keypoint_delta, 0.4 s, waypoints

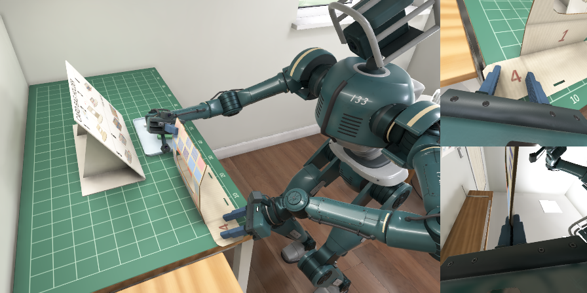R -111 512 745, 48 -36 -80, 87 30 39, 2. L 36 681 541, -83 55 10, 12 0 99, 49. Base. Camera 698, 2 60 80, 100 -3 0

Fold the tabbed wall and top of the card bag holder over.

R519500509547519521530532514 L500508500502504499503504498 B500500500
